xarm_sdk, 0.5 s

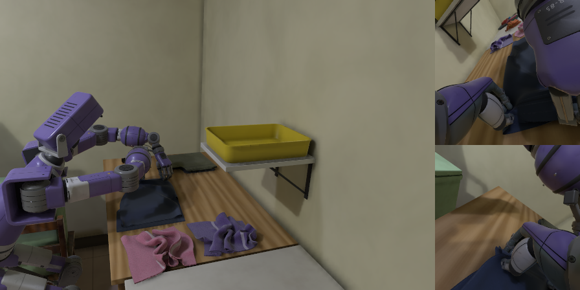R 498 266 17, 1 0 -100, 9 100 0, 11, tips 15 37 123, 21 62 125, 4 63 124, -13 63 122. L 632 276 18, 0 0 -100, -41 91 0, 9, tips 15 -37 123, 21 -60 124, 4 -61 124, -12 -62 122. Base. Camera 323 -1336 731, 34 89 -30, 94 -35 4
right.set_servo_cartesian([498.4, 266.4, 17.2, 179.9, 0.5, 175.0])
right.set_gripper_position(96)
right.move_thumb(15.3, 36.6, 122.7)
right.move_index(20.5, 62.0, 125.0)
right.move_middle(4.3, 62.8, 124.3)
right.move_ring(-12.5, 62.9, 121.8)
left.set_servo_cartesian([632.0, 275.8, 17.9, -179.8, 0.1, -155.8])
left.set_gripper_position(78)
left.move_thumb(15.4, -36.7, 122.8)
left.move_index(20.9, -60.1, 124.2)
left.move_middle(4.2, -61.0, 124.0)
left.move_ring(-12.4, -62.2, 121.8)
base.move(0.0, 0.0, 0.0)

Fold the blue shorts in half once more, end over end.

right.set_servo_cartesian([498.5, 265.3, 13.5, 180.3, 0.3, 175.0])
right.set_gripper_position(0)
right.move_thumb(17.1, 55.8, 116.0)
right.move_index(20.5, 49.4, 121.4)
right.move_middle(4.2, 57.2, 122.6)
right.move_ring(-12.5, 58.4, 121.6)
left.set_servo_cartesian([630.9, 276.5, 13.6, -180.2, -0.2, -155.9])
left.set_gripper_position(125)
left.move_thumb(14.8, -33.4, 125.1)
left.move_index(20.8, -59.9, 126.0)
left.move_middle(4.2, -59.6, 125.8)
left.move_ring(-12.4, -60.0, 121.6)
base.move(0.2, 0.1, 0.0)
